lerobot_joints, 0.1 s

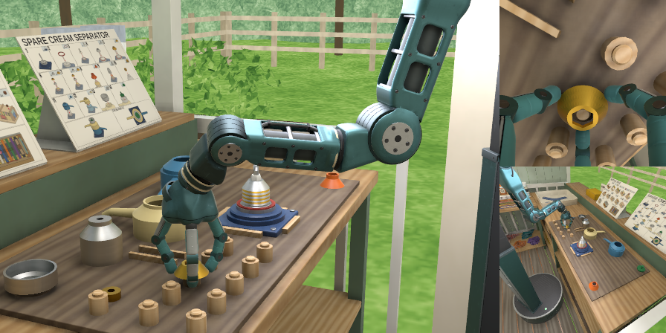R joints -1 9 88 -23 -63 -143, 493 -29 39, 0 0 -100, -86 52 0, 58, tips 0 -37 152, 32 18 152, -33 19 152. Torso joints 811. Base. Camera 546 991 491, -14 -96 -26, -99 15 0
{"j1.pos": -1.3, "j2.pos": 9.1, "j3.pos": 87.7, "j4.pos": -22.8, "j5.pos": -63.4, "j6.pos": -143.5, "grip.pos": 39, "thumb_x.pos": 0.0, "thumb_y.pos": -37.1, "thumb_z.pos": 152.3, "index_x.pos": 32.0, "index_y.pos": 18.5, "index_z.pos": 152.3, "middle_x.pos": -32.8, "middle_y.pos": 18.9, "middle_z.pos": 152.2, "t1.pos": 811.2, "forward.pos": 0.0, "left.pos": 0.0, "turn_left.pos": 0.0}

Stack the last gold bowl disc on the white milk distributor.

{"j1.pos": 0.6, "j2.pos": 8.2, "j3.pos": 96.3, "j4.pos": -21.8, "j5.pos": -70.8, "j6.pos": -146.0, "grip.pos": 37, "thumb_x.pos": 0.0, "thumb_y.pos": -35.3, "thumb_z.pos": 151.7, "index_x.pos": 29.9, "index_y.pos": 17.4, "index_z.pos": 151.5, "middle_x.pos": -31.5, "middle_y.pos": 17.8, "middle_z.pos": 152.0, "t1.pos": 811.3, "forward.pos": 0.0, "left.pos": 0.0, "turn_left.pos": 0.0}
